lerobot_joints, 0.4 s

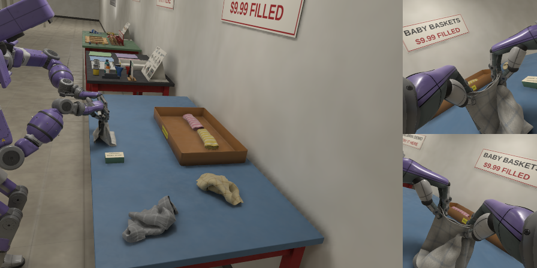R joints 39 18 -28 129 7 -56 25, 512 -12 135, 49 35 -80, 78 23 58, 0, tips 14 39 125, 22 52 126, 4 52 126, -13 47 122. L joints 104 60 -104 131 -15 -48 105, 512 81 136, 49 -36 -79, -78 22 -59, 0, tips 15 -37 126, 21 -50 126, 4 -53 127, -12 -47 122. Torso joints 402. Base. Camera 427 -1517 694, 34 86 -37, 94 -32 12
{"right_j1.pos": 39.3, "right_j2.pos": 17.9, "right_j3.pos": -27.9, "right_j4.pos": 129.2, "right_j5.pos": 7.2, "right_j6.pos": -56.3, "right_j7.pos": 25.5, "right_grip.pos": 0, "right_thumb_x.pos": 14.3, "right_thumb_y.pos": 39.3, "right_thumb_z.pos": 125.1, "right_index_x.pos": 22.0, "right_index_y.pos": 51.7, "right_index_z.pos": 125.9, "right_middle_x.pos": 3.5, "right_middle_y.pos": 52.4, "right_middle_z.pos": 126.4, "right_ring_x.pos": -12.6, "right_ring_y.pos": 47.0, "right_ring_z.pos": 122.1, "left_j1.pos": 104.1, "left_j2.pos": 59.7, "left_j3.pos": -104.3, "left_j4.pos": 131.3, "left_j5.pos": -15.0, "left_j6.pos": -47.7, "left_j7.pos": 105.4, "left_grip.pos": 0, "left_thumb_x.pos": 14.6, "left_thumb_y.pos": -37.4, "left_thumb_z.pos": 125.7, "left_index_x.pos": 21.0, "left_index_y.pos": -50.3, "left_index_z.pos": 125.6, "left_middle_x.pos": 3.9, "left_middle_y.pos": -53.0, "left_middle_z.pos": 127.0, "left_ring_x.pos": -12.3, "left_ring_y.pos": -47.3, "left_ring_z.pos": 121.9, "t1.pos": 401.5, "forward.pos": 0.0, "left.pos": 0.0, "turn_left.pos": 0.0}

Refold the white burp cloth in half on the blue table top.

{"right_j1.pos": 39.6, "right_j2.pos": 17.8, "right_j3.pos": -27.9, "right_j4.pos": 129.0, "right_j5.pos": 7.5, "right_j6.pos": -56.5, "right_j7.pos": 25.5, "right_grip.pos": 0, "right_thumb_x.pos": 15.3, "right_thumb_y.pos": 43.3, "right_thumb_z.pos": 123.1, "right_index_x.pos": 21.0, "right_index_y.pos": 52.7, "right_index_z.pos": 124.9, "right_middle_x.pos": 4.5, "right_middle_y.pos": 55.4, "right_middle_z.pos": 125.4, "right_ring_x.pos": -12.6, "right_ring_y.pos": 55.0, "right_ring_z.pos": 122.1, "left_j1.pos": 104.2, "left_j2.pos": 59.8, "left_j3.pos": -104.3, "left_j4.pos": 131.3, "left_j5.pos": -14.8, "left_j6.pos": -47.7, "left_j7.pos": 105.3, "left_grip.pos": 0, "left_thumb_x.pos": 16.8, "left_thumb_y.pos": -60.9, "left_thumb_z.pos": 117.1, "left_index_x.pos": 19.7, "left_index_y.pos": -38.0, "left_index_z.pos": 120.8, "left_middle_x.pos": 4.6, "left_middle_y.pos": -44.0, "left_middle_z.pos": 122.4, "left_ring_x.pos": -12.3, "left_ring_y.pos": -47.9, "left_ring_z.pos": 121.8, "t1.pos": 401.5, "forward.pos": 0.1, "left.pos": 0.0, "turn_left.pos": 0.0}
